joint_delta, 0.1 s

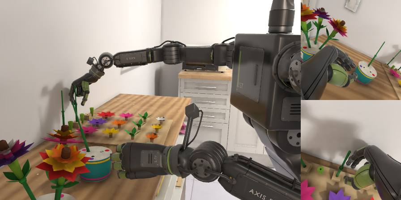R joints 87 52 -94 54 -90 44 -149, 666 -441 115, 11 28 -95, 92 -38 -1, 26, tips 15 26 124, 24 67 125, 6 67 125, -10 40 66, -21 39 59. L joints -4 44 -12 127 44 -28 68, 448 140 130, 30 -87 -40, -95 -25 -16, 11, tips 15 -34 124, 21 -60 125, 4 -60 125, -12 -60 122, -28 -62 109. Torso joints 466. Base. Camera 442 786 419, -7 -97 -23, -100 7 1

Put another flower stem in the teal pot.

R494487496503487489524501t500499500i500501500m500501500r500500500l500500499 L500500500500500500500499t500500500i500500500m500500500r500500500l500500500 B500500500
